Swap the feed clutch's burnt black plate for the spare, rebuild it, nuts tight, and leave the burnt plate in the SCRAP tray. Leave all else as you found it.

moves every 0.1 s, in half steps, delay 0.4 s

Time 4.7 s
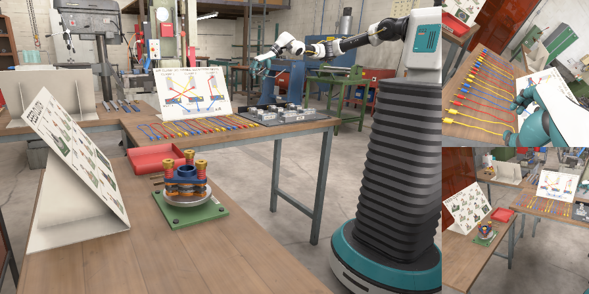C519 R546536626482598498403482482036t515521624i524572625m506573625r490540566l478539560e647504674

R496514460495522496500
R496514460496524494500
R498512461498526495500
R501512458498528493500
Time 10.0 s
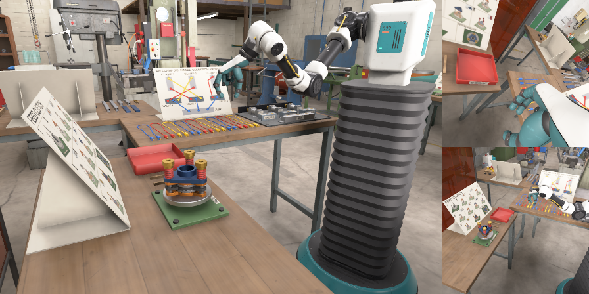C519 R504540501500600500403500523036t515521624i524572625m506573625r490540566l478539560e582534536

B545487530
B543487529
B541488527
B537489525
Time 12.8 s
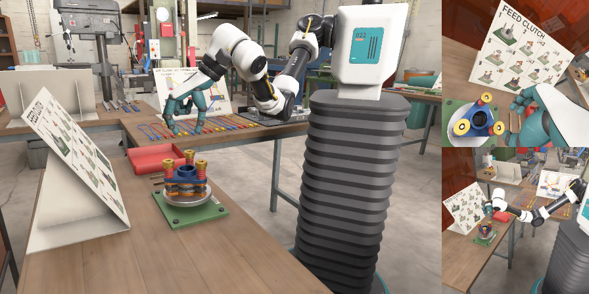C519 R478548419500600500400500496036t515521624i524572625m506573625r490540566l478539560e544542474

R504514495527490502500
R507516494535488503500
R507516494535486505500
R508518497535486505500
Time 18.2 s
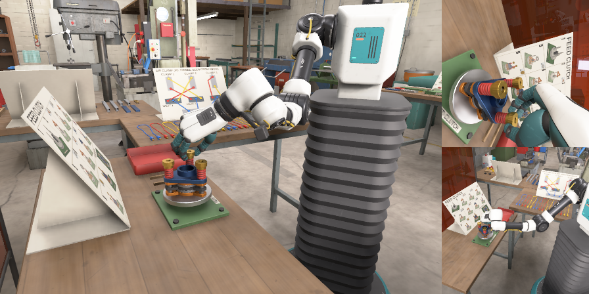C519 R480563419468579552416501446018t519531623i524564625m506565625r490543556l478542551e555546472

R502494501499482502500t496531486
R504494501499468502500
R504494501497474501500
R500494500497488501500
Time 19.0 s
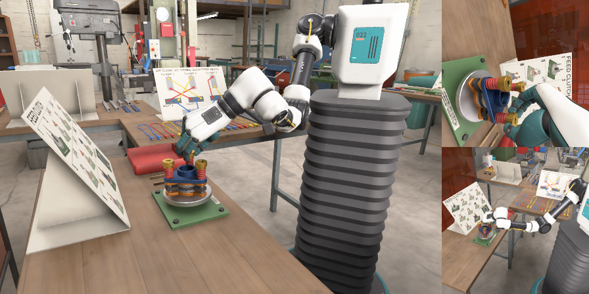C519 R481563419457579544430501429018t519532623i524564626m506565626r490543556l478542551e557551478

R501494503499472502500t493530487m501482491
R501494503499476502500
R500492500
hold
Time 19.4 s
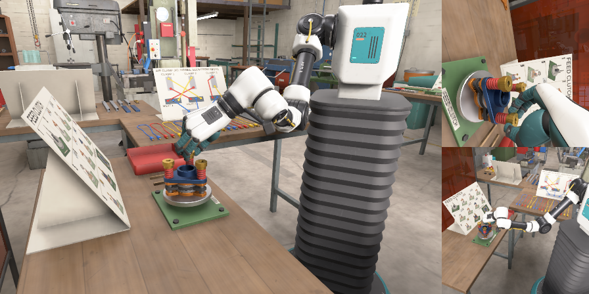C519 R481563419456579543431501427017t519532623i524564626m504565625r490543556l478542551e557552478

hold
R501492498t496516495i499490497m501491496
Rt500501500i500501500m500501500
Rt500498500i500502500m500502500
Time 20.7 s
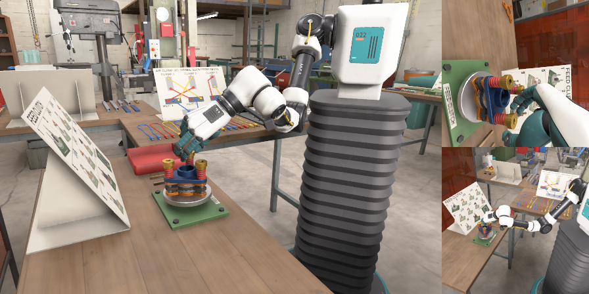C519 R480563419450579536442501419040t516519624i523575626m505574626r490541560l478541554e557554482

R501496503494498493500
R499494504486498482500
R498492506480498473500
R498492506479498471500
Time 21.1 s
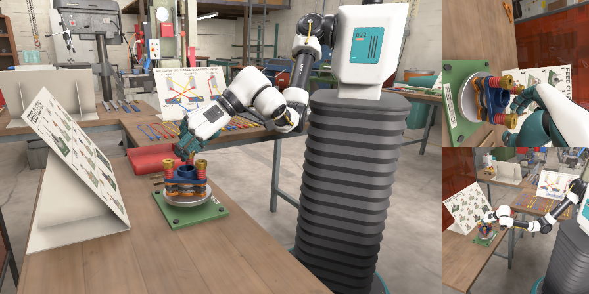C519 R480563419450579536442501419039t515520625i523574626m506574625r490540565l478539558e557554482

R499494504479498471500
R499494504480498469500
R499494504480498469500
R496492505478498468500
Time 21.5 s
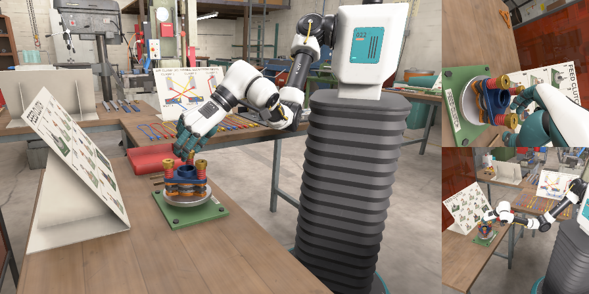C519 R480563419461588527443500418039t515520625i523574626m506574625r490540566l478540559e553554484

R496494505478498468500
R498494506480498469500
R500496504483500476500
R501494503492500488500
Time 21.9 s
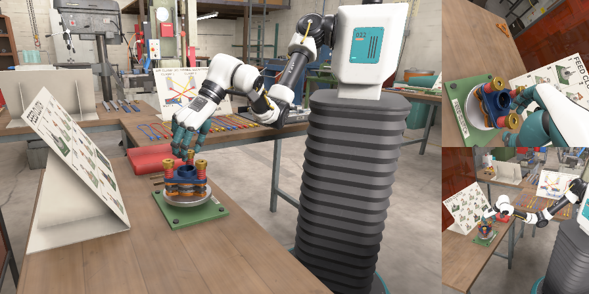C519 R480563419481597513444500417039t515520625i523574626m506574625r490540566l478540559e543552489

hold
hold
hold
R513496473
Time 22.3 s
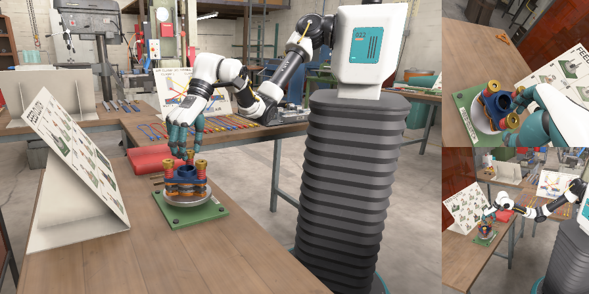C519 R480563419499600501445500417039t515520625i523574626m506574625r490540566l478540559e534550497

R519496451
R500496468
R469496507500500500500
R450496534
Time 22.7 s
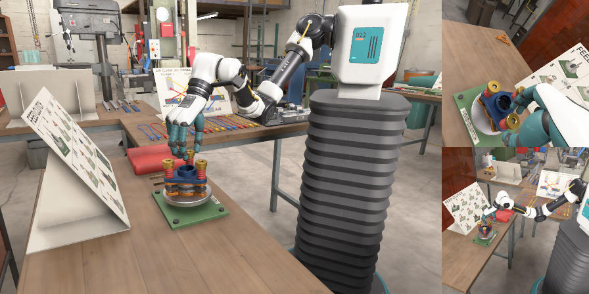C519 R480562419500600501445501416039t515520625i523574626m506574625r490540566l478540559e533550498

R448498546t495501499m500503500
R470498566t490502499m500503500
R502496578t485506500m500501500
R543498538t494504499
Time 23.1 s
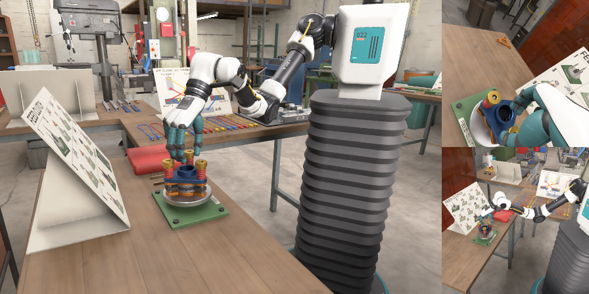C519 R479562414501600500446501416039t523518625i523574626m506571625r490540566l478540559e534548492

R567494487t497501500
R580494454t499500500
R581496441i502497499
R537498437i502489499
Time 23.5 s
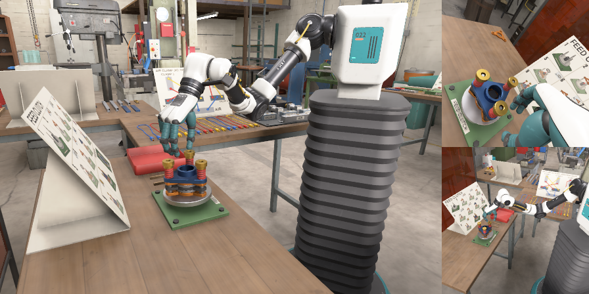C519 R475563427500600501445501417040t516519624i523574626m506574625r490540566l478540559e527548505

R480496445i501497499m502492498
R442494478m501498500
R437498514
R441498535
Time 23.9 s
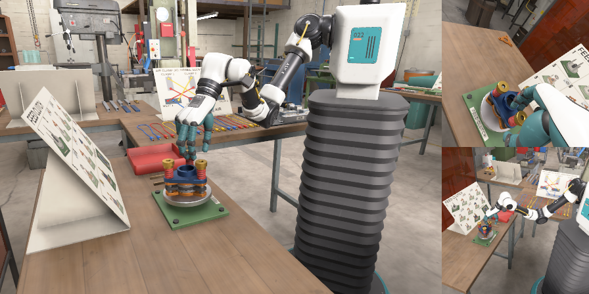C519 R487562418500600500445501417041t514520624i523575626m506577626r490540566l478540559e537553498

R449496545m499502500
R473498565t489502500
R506496573t487509500
R547498535t495504499
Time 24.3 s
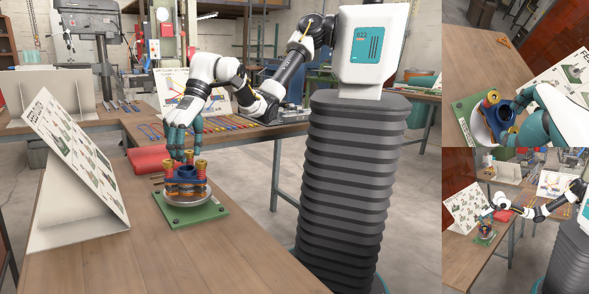C519 R478562414501600500446501416040t524518624i524573625m507572625r490540566l478540559e534548492

R568492485t498501500
R579494455
R580496443i501497500
R537496437i501489500
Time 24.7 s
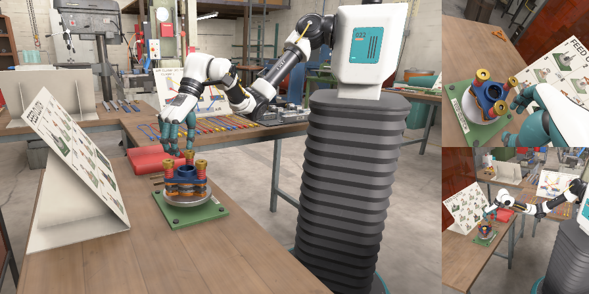C519 R475562427500600501445501416039t516520624i524573625m506574625r490540566l478540559e527548505

R482496442i501496500m502492499
R443494476i501499500
R439498515m500499500
R441498535i500501500
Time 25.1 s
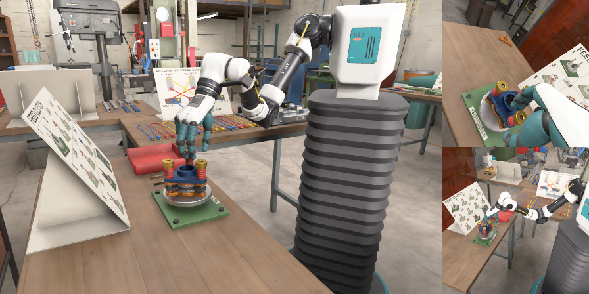C519 R487562418500600500445501417041t514520624i523575625m506577626r490540566l478540559e537553498

R449496543m500501500
R474496563t489502500
R506496573t486508499
R548498538t495504499
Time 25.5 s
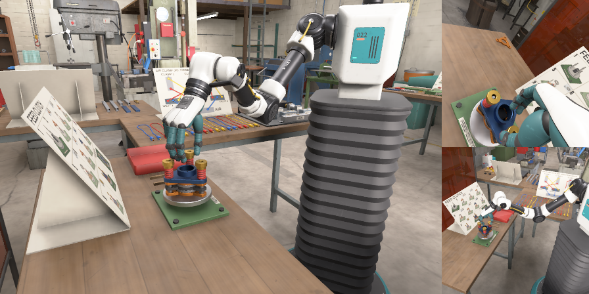C519 R478562414501600500445501416040t524518625i524573625m506573625r490540566l478540559e534548492

R569494488t497501500
R577494455t500500501
R579496440i502496499
R538496435t501500500i502488499
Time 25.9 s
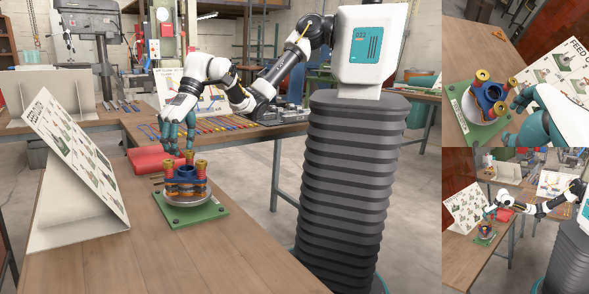C519 R475562427500600501445501417039t516519624i524574625m507574625r490540566l478540559e527548505

R484496442m501492499
R445494477i501500501m500498500
R439500515
R441498535i500501500
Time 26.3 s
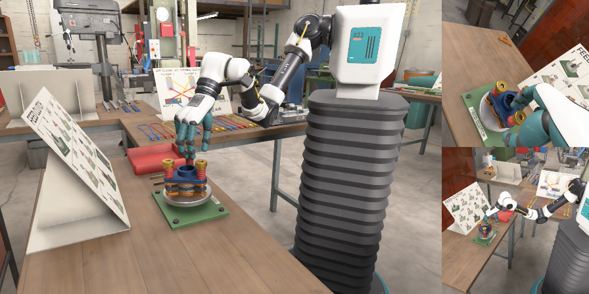C519 R487562418500600500445501417041t515520625i523575625m506577626r490540566l478540559e537553498

R449496543t495501500m500501500
R474496563t489502500
R506496573t486508500
R546498537t495503499
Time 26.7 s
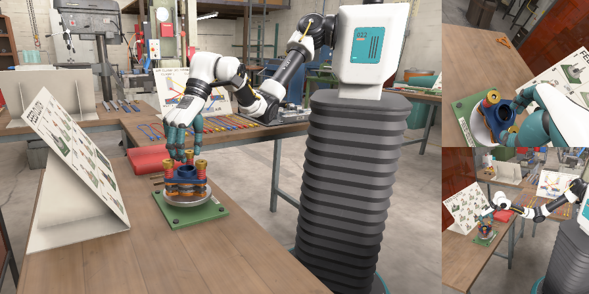C519 R478562414501600500445501416040t524518624i524574626m506573625r490540566l478540559e534548492

R561494487t497501500
R541494456t499500500
R517498451t501500500i502498500
R503498469i502493500
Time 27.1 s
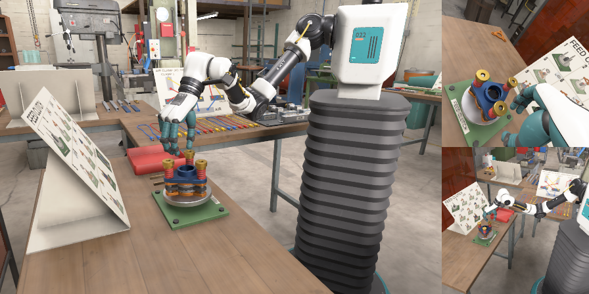C519 R475562427500600501445501416039t516520625i524574625m506574625r490540566l478540559e527548505

Ri501498500
hold
R499496504
R502496501499502502500i500501500
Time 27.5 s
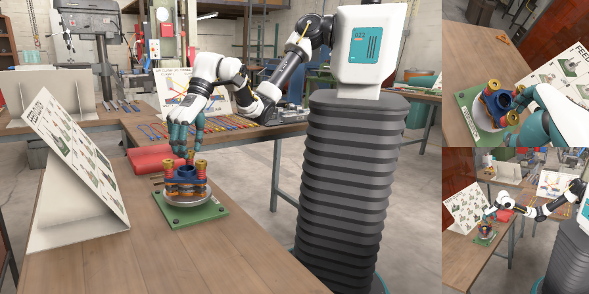C519 R480562420500600501445501417039t514520624i523575625m506574625r490540566l478540559e533550499

R504498495505510508500
R506498496512520518500
R508496495516528521500
R508498497517530522500
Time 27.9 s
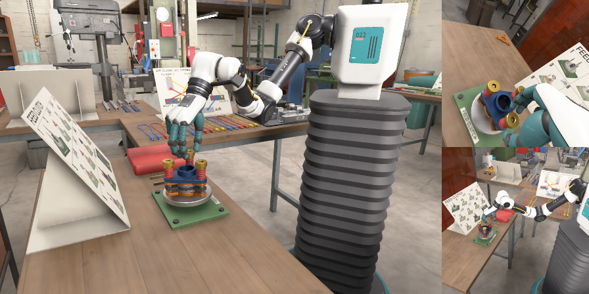C519 R479562420500600501445501416039t515520624i524573625m506574625r490540566l478540559e532550498

R505498498520528521500
R504498500521528519500
R505498498521528517500
R506500496521528517500
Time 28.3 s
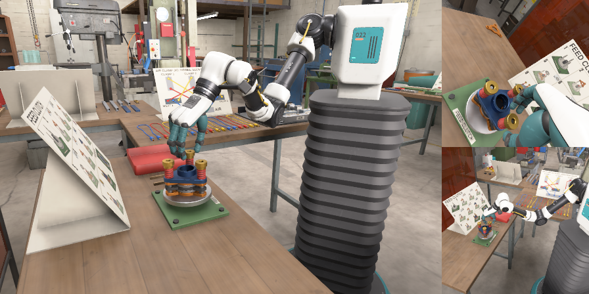C519 R480562419490599509433500426039t515520624i524574625m506574625r490540566l478540559e539551491

R504500495521528517500
R504500495524528516500
R503498497525526514500
R501498496523526513500
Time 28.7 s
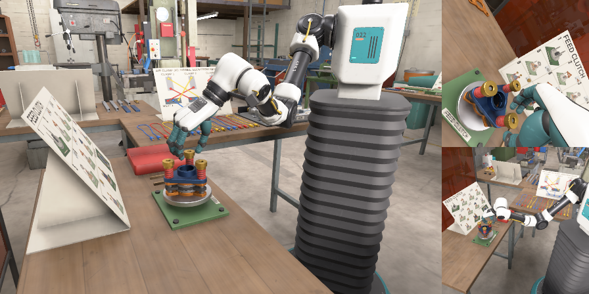C519 R480562419482595526420501440039t515520624i524574625m506574625r490540566l478540559e548550481

R501500496524528511500
R501498496524526509500
R503498497515516506500
R504496500506506502500
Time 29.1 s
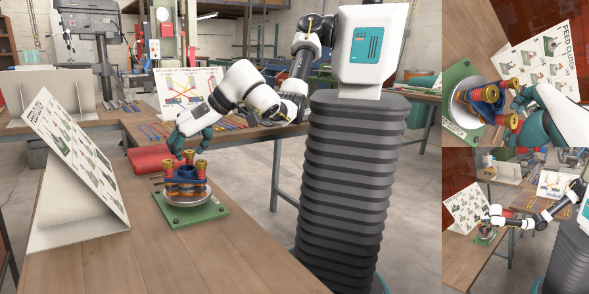C519 R480563419479587545410501457039t515520624i524574625m506574625r490540566l478540559e552545472

R503496503
hold
hold
hold
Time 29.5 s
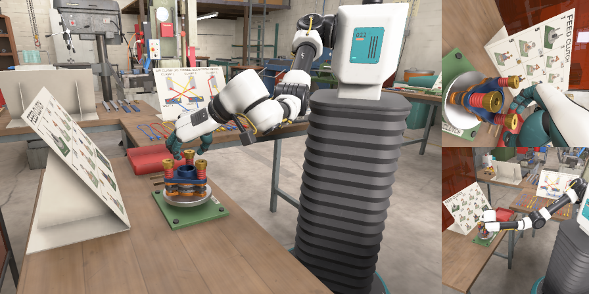C519 R480563418483579559404500471039t515520624i524574625m506574625r490540566l478540559e552537464

R502498501
hold
R504498501
hold
hold
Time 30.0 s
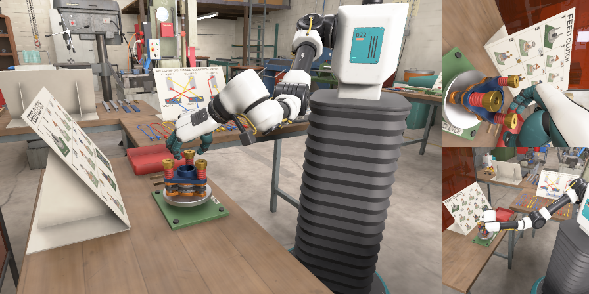C519 R480563418483579559404501471039t515520624i524574625m506574625r490540566l478540559e552536464

Rt500504500i500495500m500495500
R502496501
Rt500504500i500495500m500495500
Rt500504500i500495500m500495500
Ri500495500m500495500
Rt500504500i500495500m500495500
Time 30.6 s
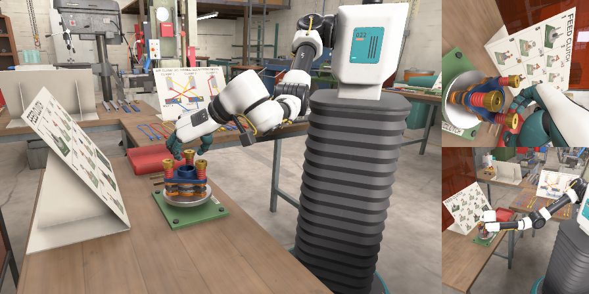C519 R480563418483579559404501471038t515521624i524573625m506573625r490540566l478540559e552536464

Rt500504500i500495500m500495500
Rt500501500i500495500m500499500
Rt501508498i499496499m500496498
Rt502523492i498490496m499488494r500501498l501500498
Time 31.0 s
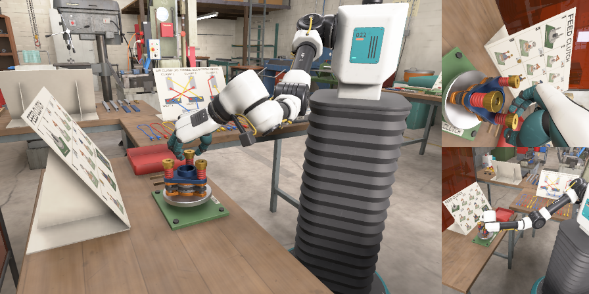C519 R480563418483579559404501471026t515526624i524566625m506566625r490540566l478540559e552536464

Rt504535485i497484493m499482491r500500497
Rt503528489i498487495m499486494l501501497
Rt504530488i497486495m499484493r500500497
Rt504534485i497484494m499482492r500500497l501500498
Rt505537482i497482492m500480490l500500498
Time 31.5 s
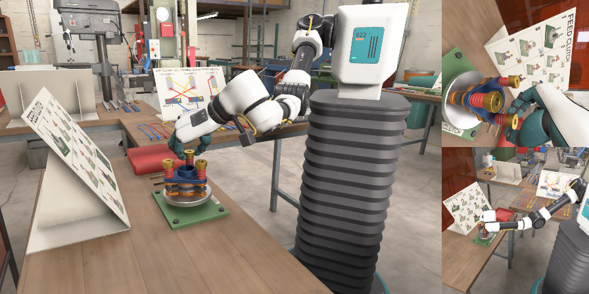C519 R480563418483579559404501471021t515528624i524563625m506564625r490540565l478540559e552536464

Rr500500497l500500498
Ri497482493l500500498
R504494500499492502500i496483493r500501497l500501498
R506494500499480502500
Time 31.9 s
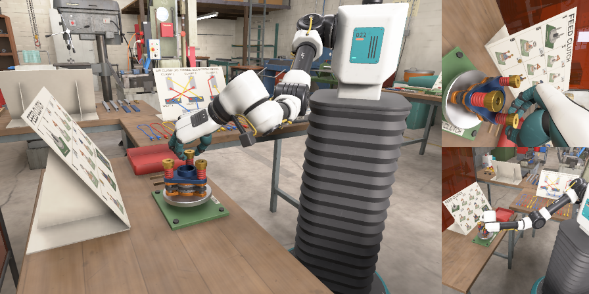C519 R480563418483579559404501471019t515529624i524562625m505564625r490540562l479540556e552537464

R506494500499470502500
R506494500500466500500r500501498l500501498
R506494500500472500500
R504494500499484502500t501535483i496480492
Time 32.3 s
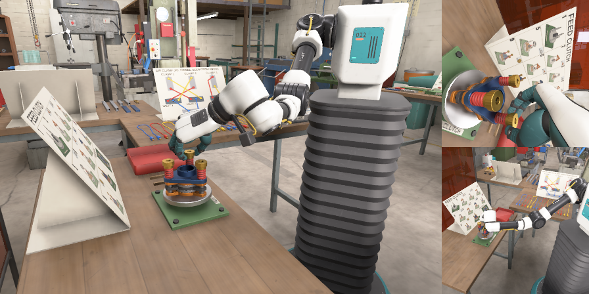C519 R480563419482579559405501470018t516530624i525562625m508564625r490540559l479540553e552537465

Rt500534484r499502499
hold
hold
R505494498497482501500
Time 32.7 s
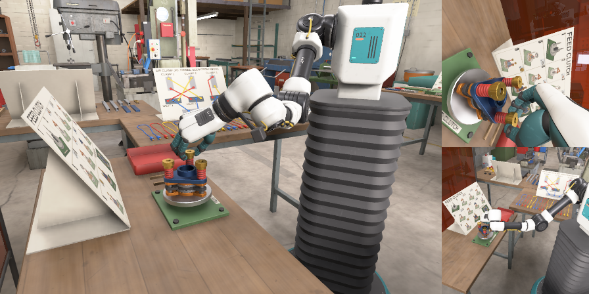C519 R480563419471579555412501452018t519531623i524564625m508564625r490541556l478542551e555544470

R505494498497468501500
R505494498499474502500t498534484i498478491
R503494497499488502500
hold
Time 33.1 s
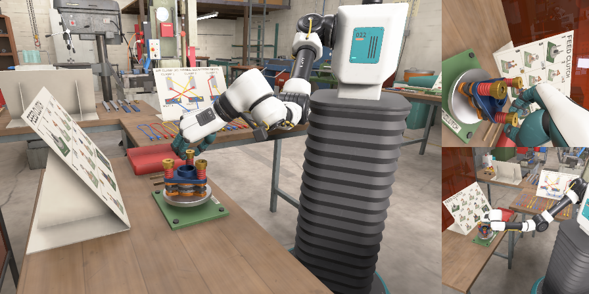C519 R480563419470578554413501450018t519531623i523564626m508564625r490543556l478542551e555545470

hold
hold
R505496498497482501500t498534484i496481492
R507494498497468501500
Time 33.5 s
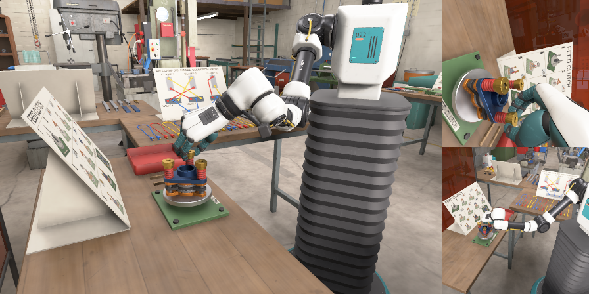C519 R480563419463579549421501439018t519531623i525564625m508564626r490543556l478542551e556548474

R507494498499474502500
hold
Rt503536484
Ri497484494
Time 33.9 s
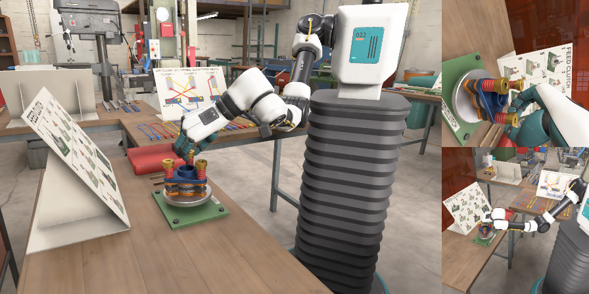C519 R480563419461579548424501436018t517530623i525562625m508564625r490543556l478542551e556549475

Rt502530488i497487495m497483492
Rt501512497i499495499m499493498
Rt500499500i500501500m501501500
Rt500497500i500503500m501503500
